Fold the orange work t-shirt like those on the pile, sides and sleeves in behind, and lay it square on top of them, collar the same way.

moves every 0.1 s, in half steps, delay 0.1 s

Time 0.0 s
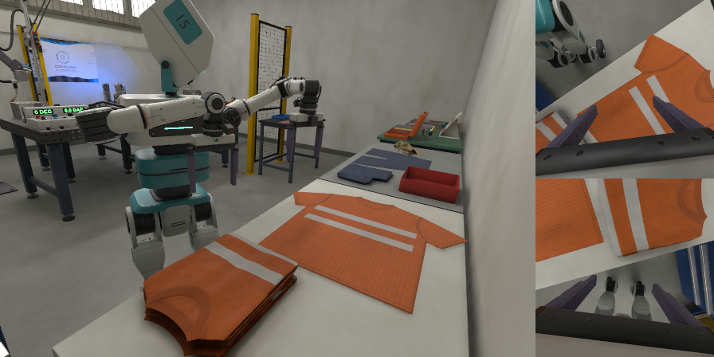C519 R462580464500600500416500445128e398526426 L540566521500600500584500555128e521502594

hold
B500500502
B500500508
B500500516
B500500524
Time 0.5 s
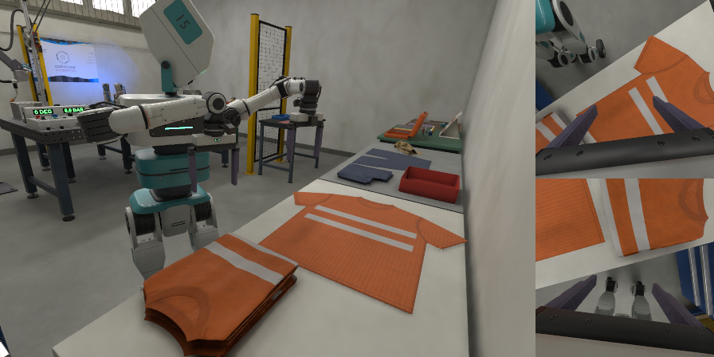C519 R464580466500600500418500443128e401526426 L540566524500600500582500557128e519502597

L500500502 B500500532
B500500539
R500500502 L500500502 B500500546
B500500552
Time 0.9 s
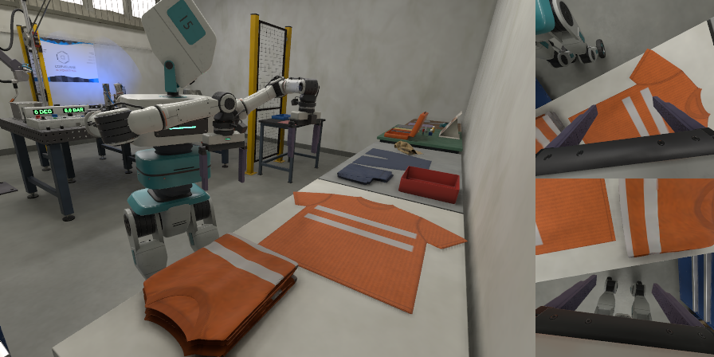C519 R471580473500600500425500434128e414526427 L541566541500600500575500566128e511503610

B500500558
B500500563
L498500502 B500500568
R502500502 B500500572
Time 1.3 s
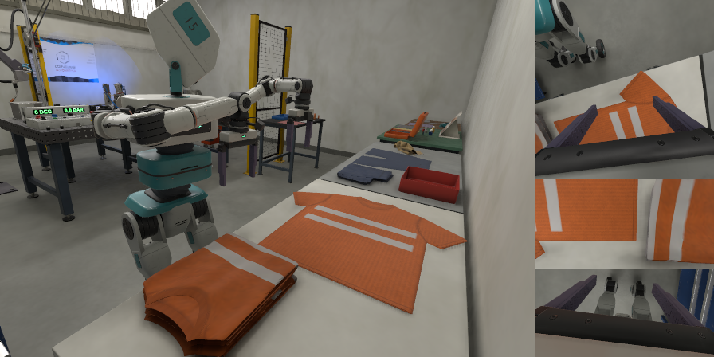C519 R482580488500600500439500421128e435526431 L537566567500600500561500579128e495503630

B500500576
B500500578
L500500500 B500500580
B500500581
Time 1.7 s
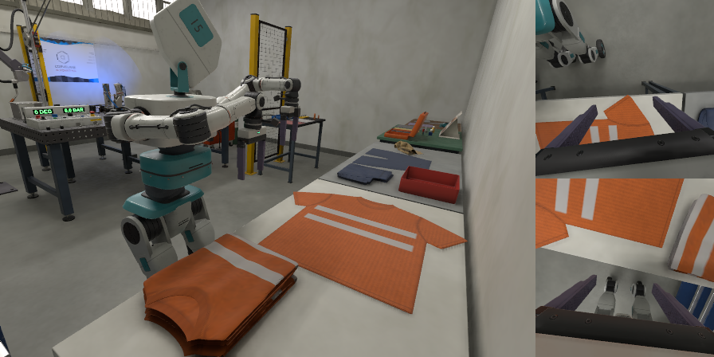C519 R492580509500600500460500408128e459526442 L526567599500600500540500592128e470503649

B500500582
B500500581
B500500579
B500500577
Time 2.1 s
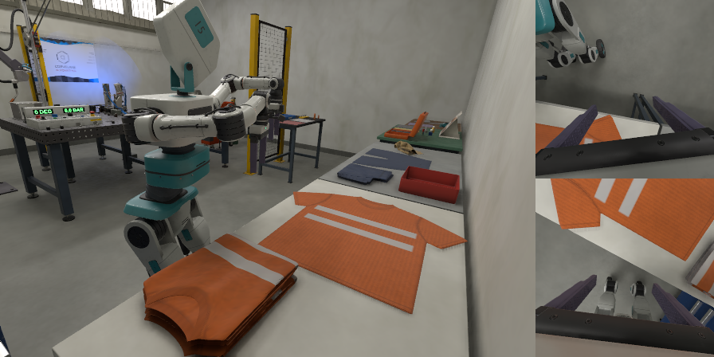C519 R496580532500600500484500401128e481526460 L506567628500600500516500599128e439503663

B500500574
B500500571
B500500567
R500500498 B500500562
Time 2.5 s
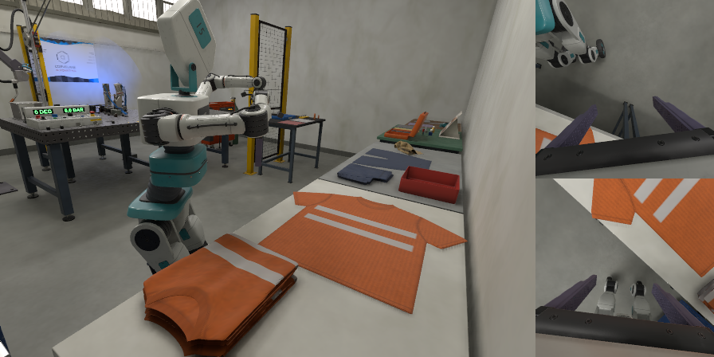C519 R494580552500600500506500400128e496526479 L483567648500600500494500600128e411503668

B500500556
B500500549
L502500500 B500500543
B500500536
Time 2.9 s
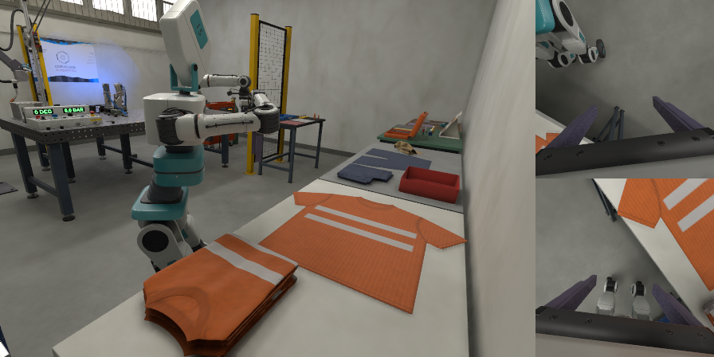C519 R491580566500600500522500402128e503526494 L465567659500600500478500598128e390503667

B500500529
B500500521
B500500514
R502500498 L502500498
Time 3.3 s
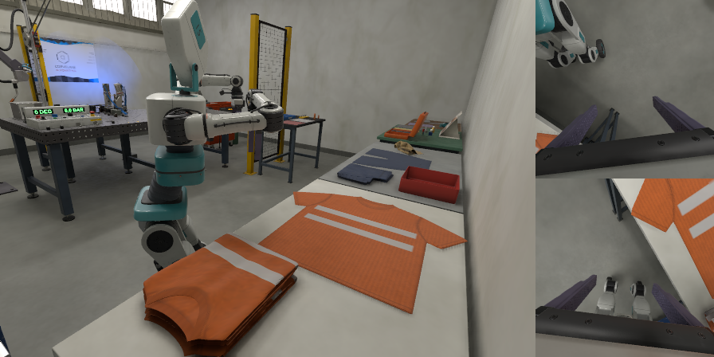C519 R488580572500600500529500404128e506526501 L456567664500600500472500596128e381503666

B506500501
B518500500
B532500500
B544500500
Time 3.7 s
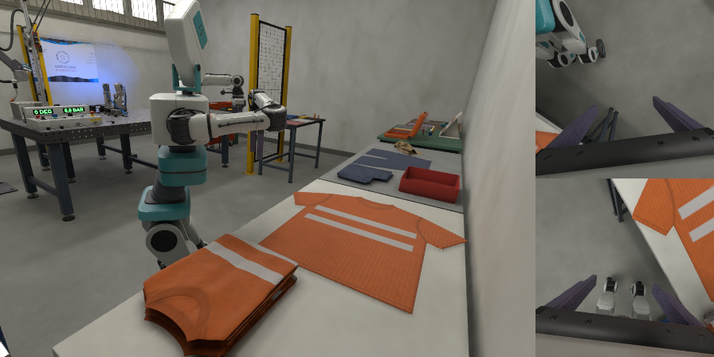C519 R495580574501600500529500404128e513526503 L463566665500600500471500596128e388503668

B553500501
B559500501
B560500501
B558500501
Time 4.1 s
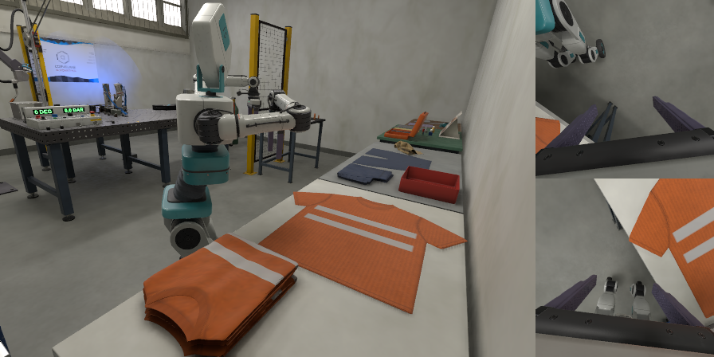C519 R519580582500600500529500404128e538526510 L487567673500600500471500596128e412503675

B553500501
B545500501
B535500501
B522500500
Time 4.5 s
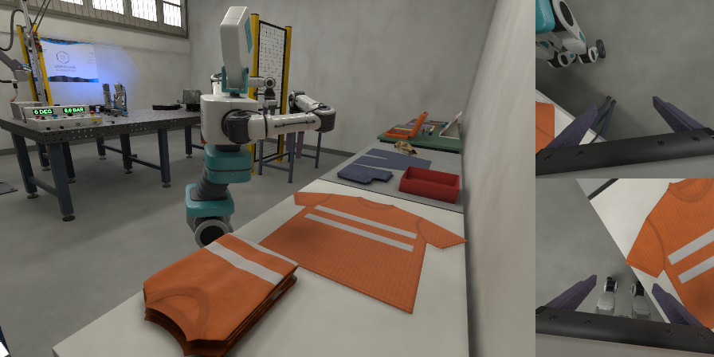C519 R539580588500600500529500404128e557526516 L507567679500600500471500596128e431502681

hold
B500500494
B499500485
B500500473
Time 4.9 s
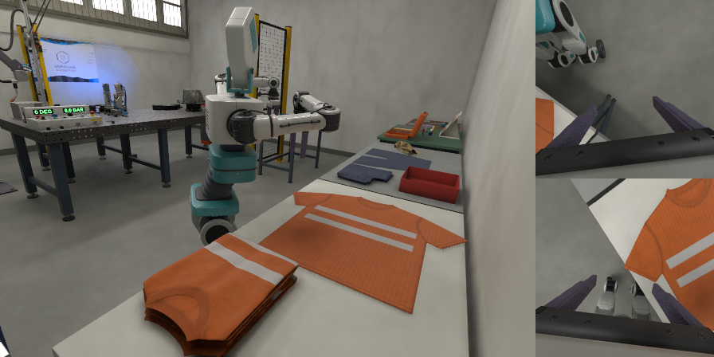C519 R541580587500600500527500404128e559526515 L510566678500600500473500596128e436502682

L506502501 B500500463
R502500498 B500500453
L500498498 B501500445
B501500438
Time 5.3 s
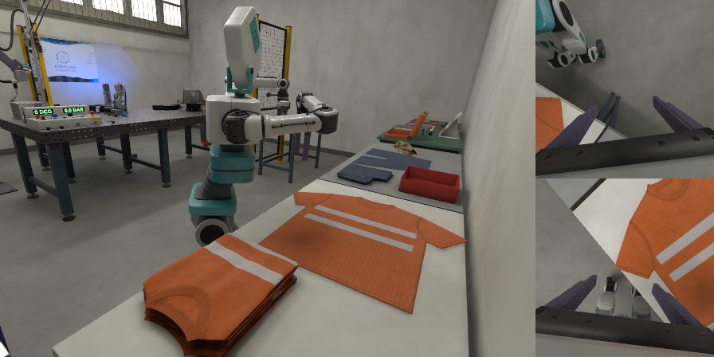C519 R546580574500600500514500401128e552526501 L528566669500600500487500599128e454502683

L502500500 B500500432
B500500427
B500500424
L502500498 B500500423
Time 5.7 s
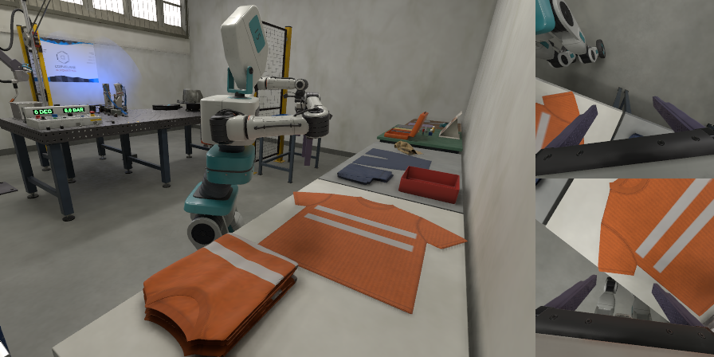C519 R549580554500600500491500400128e539526480 L552566650500600500509500600128e484502680

B500500424
B500500426
B500500429
B500500433
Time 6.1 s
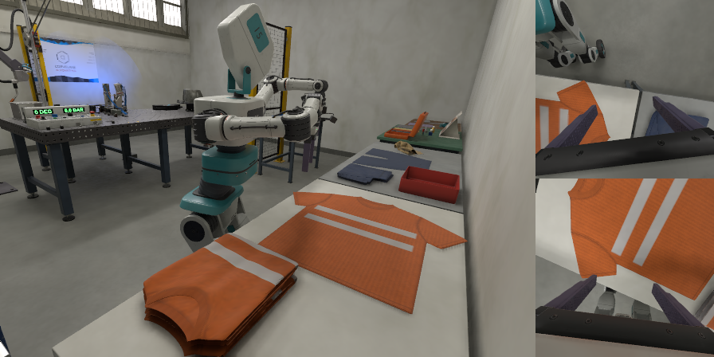C519 R546580532500600500469500405128e520526463 L572566625500600500531500595128e512502670

B500500440
L500500502 B500500448
B500500457
B500500467
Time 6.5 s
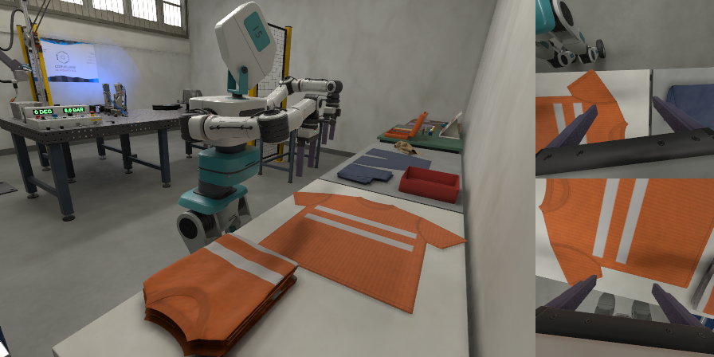C519 R542580517500600500454500411128e505526454 L583566605500600500547500588128e531502659

L498500502 B500500477
B500500488
R500500502
L500500502
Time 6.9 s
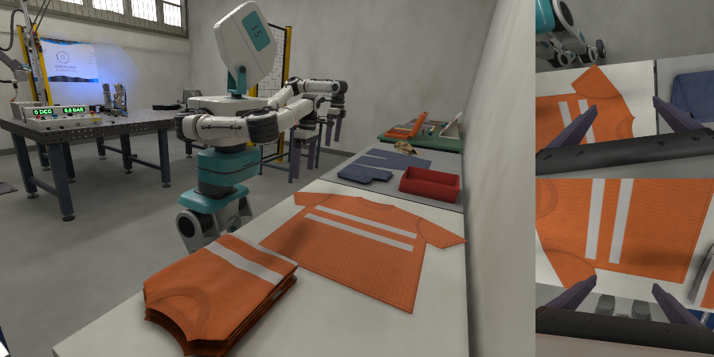C519 R540580514500600500450500414128e500526452 L585566599500600500551500586128e536502656

hold
hold
hold
R498500492500504500500 L504502497500504500500
R494500483500506500497 L505504495500508500497
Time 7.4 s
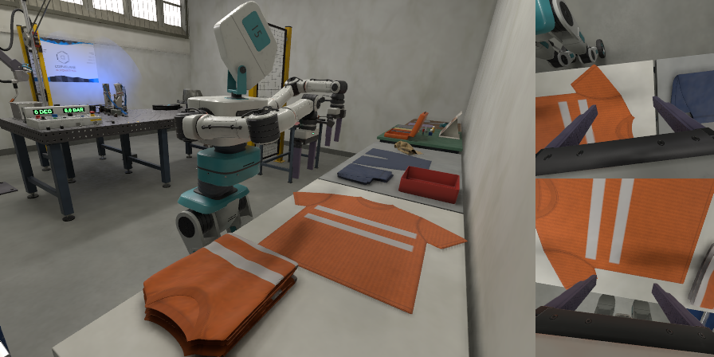C519 R540580514500600500449500414128e500526451 L585566600500600500551500586128e536502656

R492500471500510500500 L509506492500510500500
R489502466500514500493 L512506489500512500493
R487502458500518500500 L514510487500516500500
R485504450500520500489 L515512485500520500496
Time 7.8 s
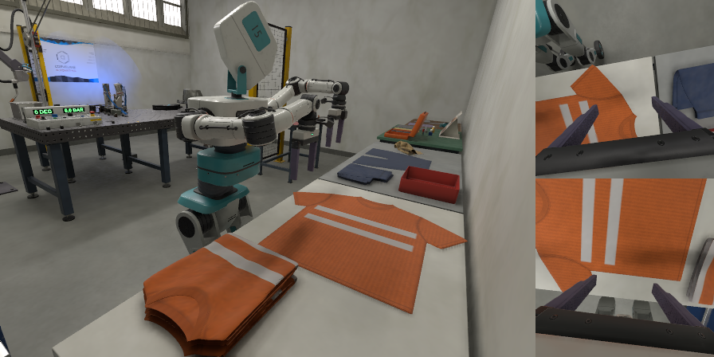C519 R538580507500600500442500419124e496527445 L587568598500600500558500581121e538501654

R482506442500522500500 L517514482500524500500
R481506437500526502494 L520518479500526498494
R479508431500530502500 L522522479500530498500
R479512427500534500494 L524526479500534500494
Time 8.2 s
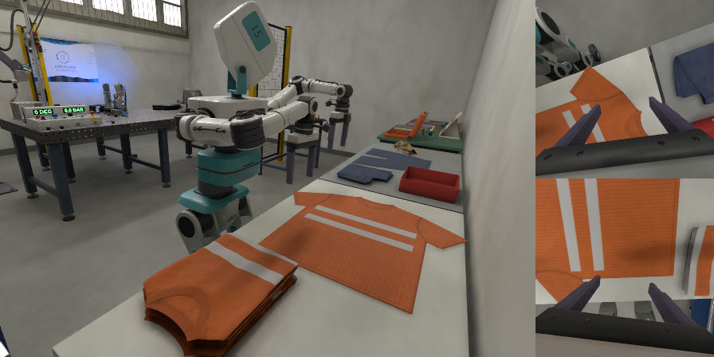C519 R535581494500600500427500431111e486529435 L591572594500600500573500569111e542500649

R479516427498536500500 L524528477500534500500
R479518429498536500495 L522530477500534500495
R480520433500534500500 L523530481498536498500
R482522434500534500494 L521532481498536498494
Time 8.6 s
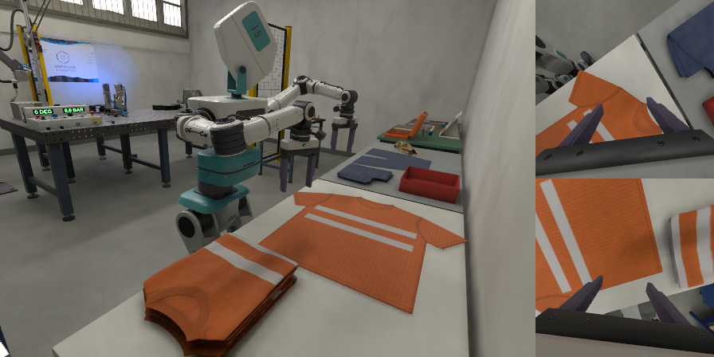C519 R530585478500600500412500453100e474531426 L596578589499600501588500547100e548500644

R483522438500536502500 L519534482500534500500
R484524444500536502494 L519536482500536500494
R485526448500536500500 L517536484500536498500
R486528452498536500494 L516536487500534498494
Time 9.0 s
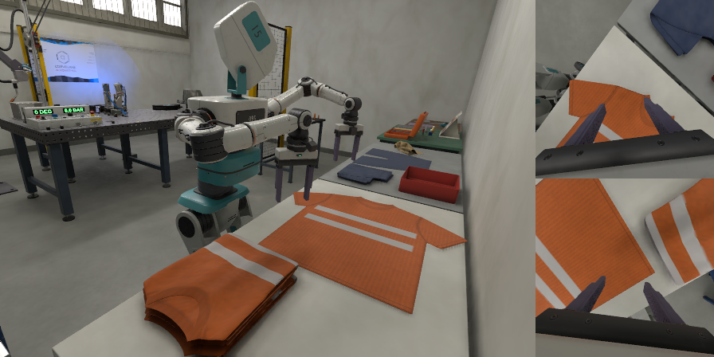C519 R526590465500600500402500479088e464535421 L601586585499600500598500520088e553502639

R487530456498534500500 L514538487500534500500
R490530461500534500494 L514540489500536500494
R491530465500536500500 L512540489498536500500
R492532469500536500495 L510540490498536498495
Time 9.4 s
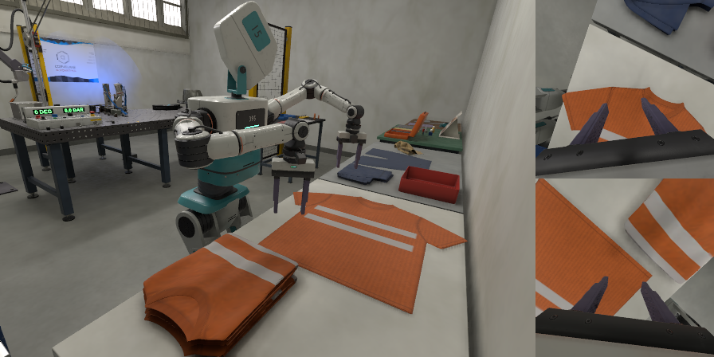C519 R523597455500600500400500506076e457538419 L604595582499600501600501493076e557505635

R495532477500536500500 L507542494500536498500
R496534480500534500496 L505542495500534500496
R497534484500530500500e489508498 L505542495500530500500
R498536488500524500500e494506499 L505544497500524500500
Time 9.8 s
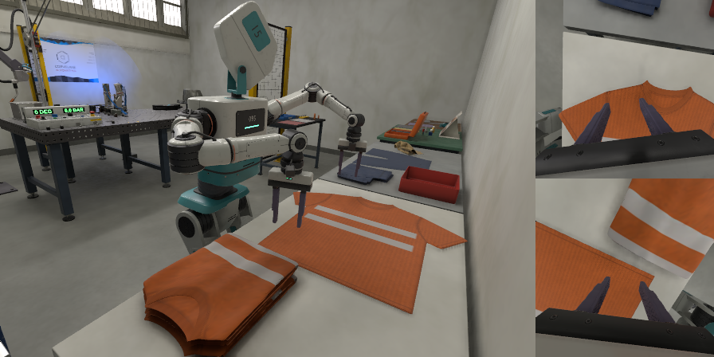C519 R522604450500600500406500533067e454540418 L605604581499600500594501467067e560508633

R500540490500518498500 L504548499500518498500
R498546492500514500496 L504548499500514498496
R499546494500512500500 L502546498500510500500
R501544496500510500500 L502544498500510500500
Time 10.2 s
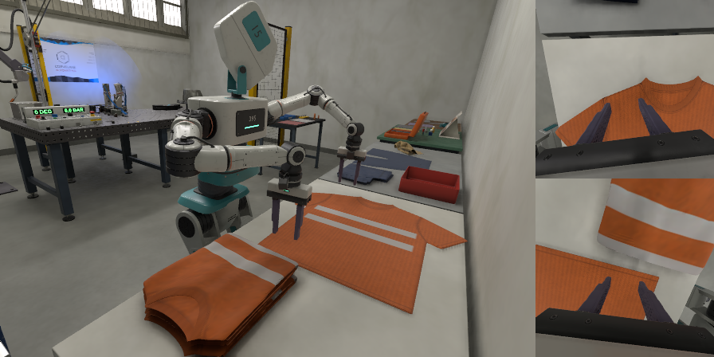C519 R522614448500600500411500545063e453544418 L606614580500600500589500454063e563512630

R501542496498508500500 L502540500498508500500
R500536498500508500500 L502534500498508500500e508508488
R500530500500506500500 L500528500500506500500e507504486
R500526498500506498497 L500524500500504500497e506506491
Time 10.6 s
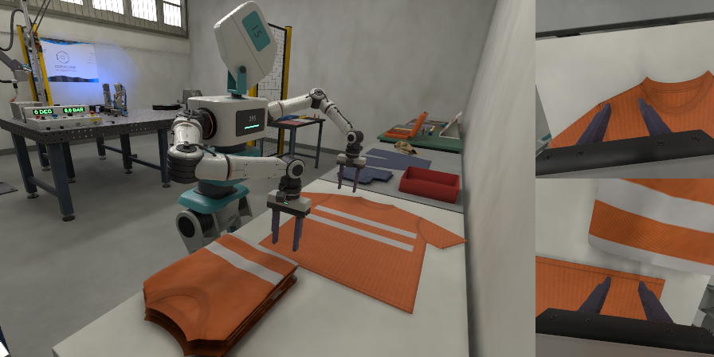C519 R522622447499600500414499551063e453547419 L606623580499600500586500449063e565515627

R500522500 L502518500500504498500e504502491
R500514500500502500500 L500514500e504498489
R500506500 L500506500500502500500
R500502500
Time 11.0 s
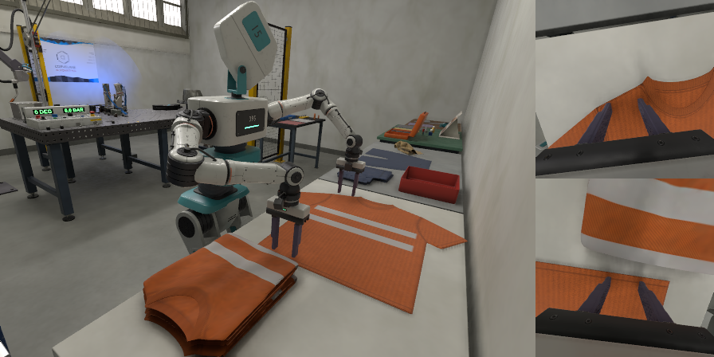C519 R522626447500600500416500553060e453548419 L606626580500600500585500447060e566515625

hold
hold
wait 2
R500506500 L500506500
R500512500 L500512500
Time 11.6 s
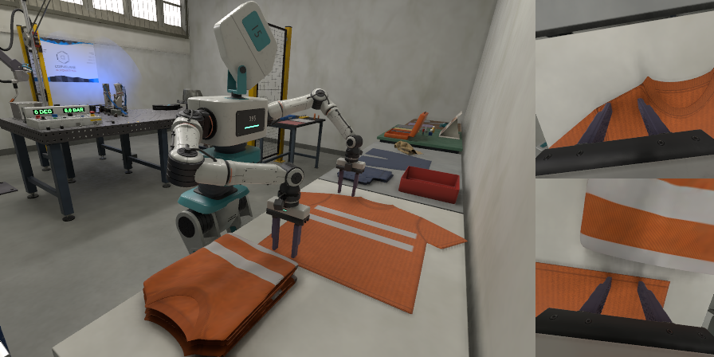C519 R522627447500600500415500553060e453549419 L606627580500600500584500446060e566515625

R500514500 L500514500
R500512500 L500514500
R500510500 L500512500
R500508500 L500508500
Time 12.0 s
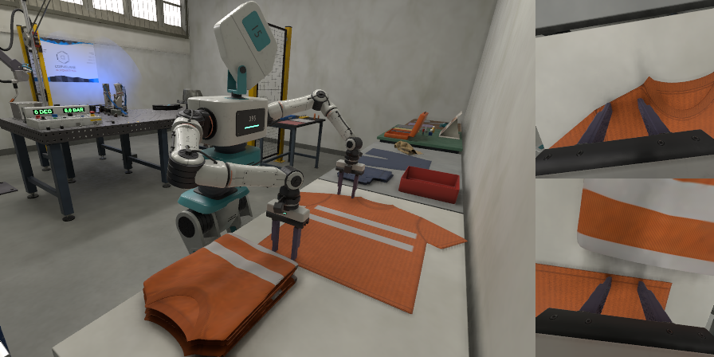C519 R522630447500600500415500553060e453550419 L606630580500600500584500446060e567517625

R500506500 L500506500
R500506500
hold
R500506500 L500506500
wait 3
